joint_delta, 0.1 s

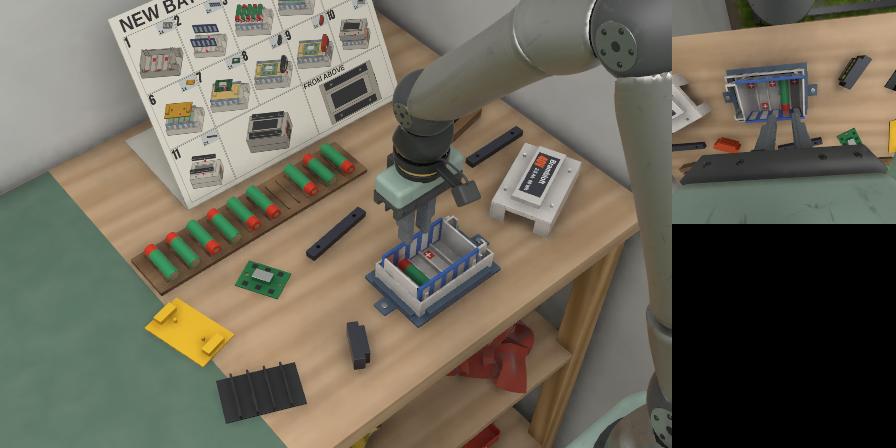R joints 5 23 3 118 -2 38 -1, 476 -21 108, 0 0 -100, -1 100 0, 21. Torso joints 525. Base. Camera -104 582 1065, 51 -41 -75, -63 -78 0

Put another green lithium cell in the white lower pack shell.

R503543501397503564492505 B500500500
